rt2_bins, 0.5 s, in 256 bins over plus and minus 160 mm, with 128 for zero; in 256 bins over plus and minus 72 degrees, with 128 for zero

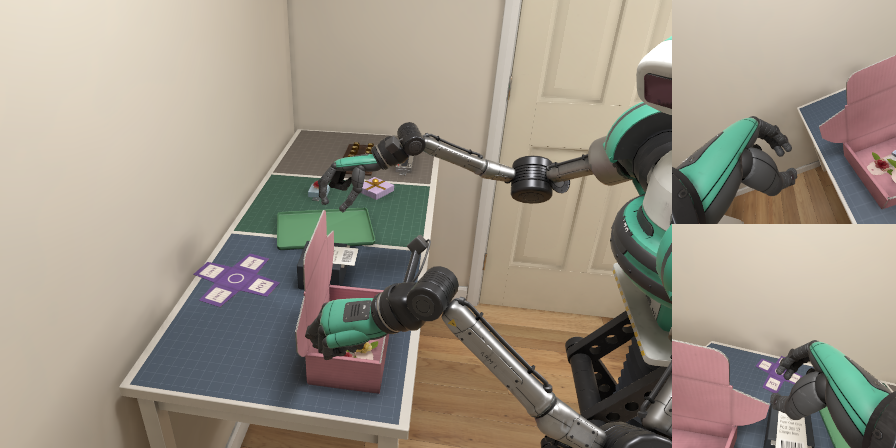R 665 -179 266, 30 40 -87, 95 -16 26, 28, tips 15 25 125, 24 68 125, 7 68 126, -10 40 66, -21 39 60. L 563 269 263, 18 -27 -95, -98 -9 -16, 25, tips 15 -27 124, 23 -66 125, 7 -67 125, -10 -40 66, -21 -39 59. Base. Camera 419 933 888, 18 -84 -51, -98 -20 -2

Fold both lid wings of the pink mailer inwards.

0 129 128 115 128 128 128 181 128 128 128 128 128 128 128 128 128 128 128 128 128 128 128 190 65 112 117 121 131 181 128 130 128 128 126 128 128 127 128 128 128 128 128 128 128 128 128 128
